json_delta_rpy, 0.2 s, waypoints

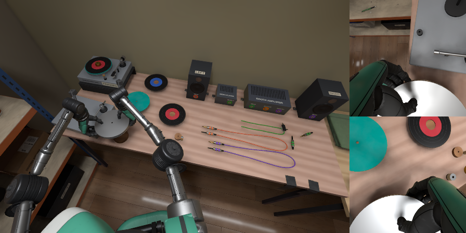R 641 -19 150, 5 60 -80, 4 -80 -60, 31, tips 16 27 123, 21 77 125, 4 70 125, -13 74 121, -28 81 109. L 623 106 153, 20 -55 -81, 17 -79 58, 28, tips 16 -31 123, 21 -77 125, 4 -72 126, -13 -76 121, -28 -74 109. Base. Camera 106 -183 913, 54 -12 -84, -21 -98 1

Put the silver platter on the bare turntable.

{"right": {"position": {"x": -1.1, "y": 1.3, "z": -0.4}, "rotation": {"roll": -1.1, "pitch": -0.2, "yaw": 0.2}, "grip": 0.17, "thumb": {"thumb_x": -1.5, "thumb_y": 8.5, "thumb_z": -1.9}, "index": {"index_x": 0.0, "index_y": -11.0, "index_z": -1.0}, "middle": {"middle_x": 0.0, "middle_y": -5.0, "middle_z": -1.0}, "ring": {"ring_x": 0.2, "ring_y": -1.3, "ring_z": -0.3}}, "left": {"position": {"x": -0.7, "y": -2.3, "z": 0.0}, "rotation": {"roll": 0.9, "pitch": 0.1, "yaw": -0.2}, "grip": 0.14, "thumb": {"thumb_x": -1.0, "thumb_y": -0.4, "thumb_z": 0.1}, "index": {"index_x": 0.0, "index_y": 7.0, "index_z": -1.0}, "middle": {"middle_x": 0.4, "middle_y": 5.9, "middle_z": -2.1}, "ring": {"ring_x": 0.2, "ring_y": 1.3, "ring_z": -0.4}, "little": {"little_x": 0.3, "little_y": -0.2, "little_z": 0.0}}, "base": {"forward": 0.0, "left": 0.1, "turn_left": 0.0}}
